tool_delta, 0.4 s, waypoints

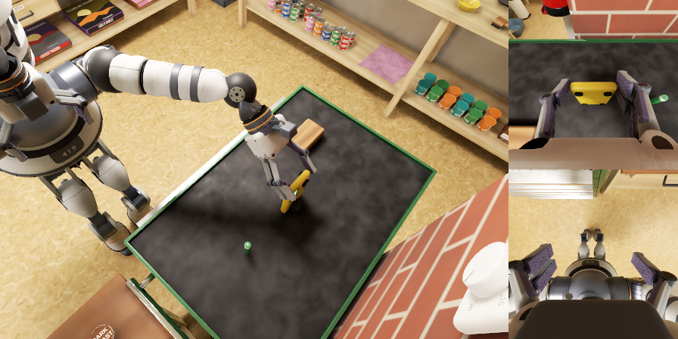R -359 514 357, 0 100 0, -66 0 -75, 120. L 127 603 322, 58 64 -51, -66 0 -75, 76. Camera 720, 4 87 50, 100 -5 0

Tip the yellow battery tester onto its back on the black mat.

R500500500 L505500499499505500495
